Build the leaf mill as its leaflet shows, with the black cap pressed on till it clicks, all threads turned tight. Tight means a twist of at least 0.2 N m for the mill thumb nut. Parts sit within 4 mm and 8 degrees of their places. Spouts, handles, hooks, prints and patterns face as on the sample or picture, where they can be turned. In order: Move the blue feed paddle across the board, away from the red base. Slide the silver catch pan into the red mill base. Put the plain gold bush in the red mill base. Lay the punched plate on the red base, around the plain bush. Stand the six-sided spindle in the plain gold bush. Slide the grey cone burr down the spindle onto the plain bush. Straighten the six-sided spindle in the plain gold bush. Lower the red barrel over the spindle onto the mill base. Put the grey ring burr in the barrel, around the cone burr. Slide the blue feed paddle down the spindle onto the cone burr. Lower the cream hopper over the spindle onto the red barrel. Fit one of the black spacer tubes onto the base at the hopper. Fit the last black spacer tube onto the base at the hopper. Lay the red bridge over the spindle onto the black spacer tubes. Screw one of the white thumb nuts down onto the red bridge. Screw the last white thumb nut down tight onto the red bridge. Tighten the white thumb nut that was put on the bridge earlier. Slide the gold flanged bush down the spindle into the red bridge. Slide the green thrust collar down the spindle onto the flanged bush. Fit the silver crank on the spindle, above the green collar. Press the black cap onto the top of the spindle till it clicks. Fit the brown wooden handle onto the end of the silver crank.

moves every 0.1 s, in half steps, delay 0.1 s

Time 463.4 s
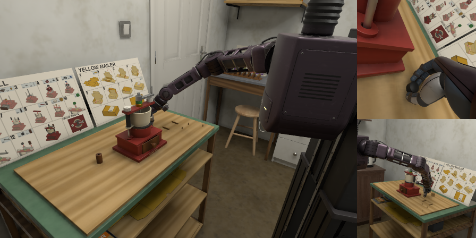C526 R463623480500600500401500489020t513522604i520555605m505554605r491534556l482533550e541541480

Rt500502500i500496500m500497500
Rt500499500i500495500m500500499
Rt500504499i499499500m500497499
Rt501511497i499498499m500495498r500500498l500500499
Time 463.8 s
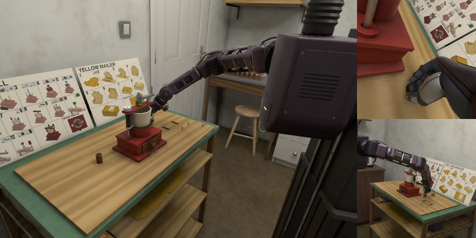C526 R463623480500600500401500489018t512521605i521551606m505552605r491534556l482533550e541541480

Rt501513497i499498499m500494498l501500498
Ri499496498r500500497
R501484498i499495498l501501498
R501462498m499493497r500500498l501500498e502466510
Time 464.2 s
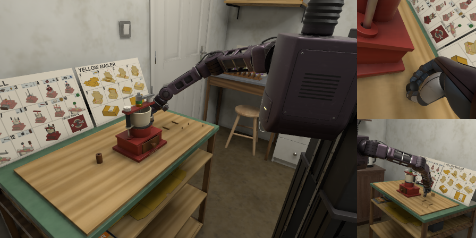C526 R463623480500600500401500489015t513524604i520552605m506551605r491534553l482533548e541541480

R501432498r500500498l500500498e507446517
R501406496e521434521
R501386496r500500498l500500498e530438523
R503380497t501513497i499495499r500500498e534444522
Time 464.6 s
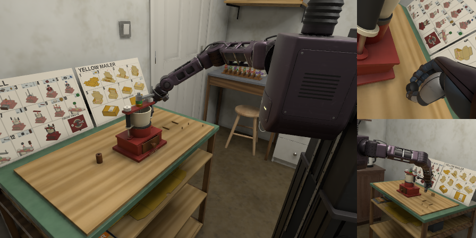C526 R463609480500600500401499490015t513524604i520552605m505551605r491534551l482533546e542532483

R503378497t501514496i499494498m500493497r500500498l500501498e534448519
R503378497t501515496m500492497r500501498e529448512
R501380493i499493498r500501498
R500384484l500501499
